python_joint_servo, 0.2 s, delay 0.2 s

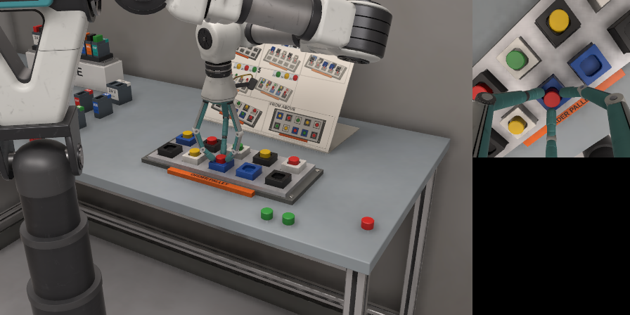R joints -3 75 -17 122 -114 82 53, 310 -343 53, 0 0 -100, -95 31 0, 28, tips 0 -18 200, 17 11 200, -19 11 200. Torso joints 453. Base. Camera -938 -256 675, 89 -9 -45, -11 -99 -2
arm.servo_j([-0.047, 1.306, -0.300, 2.125, -1.988, 1.428, 0.934])
arm.gripper.move(0.028)
arm.move_thumb(0.000, -0.018, 0.200)
arm.move_index(0.017, 0.011, 0.200)
arm.move_middle(-0.019, 0.011, 0.200)
torso.move(0.453)
base.move(0.000, 0.000, 0.000)

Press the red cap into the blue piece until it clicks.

arm.servo_j([0.102, 1.181, -0.350, 2.110, -2.028, 1.578, 0.941])
arm.gripper.move(0.057)
arm.move_thumb(0.000, -0.035, 0.200)
arm.move_index(0.030, 0.018, 0.200)
arm.move_middle(-0.031, 0.018, 0.200)
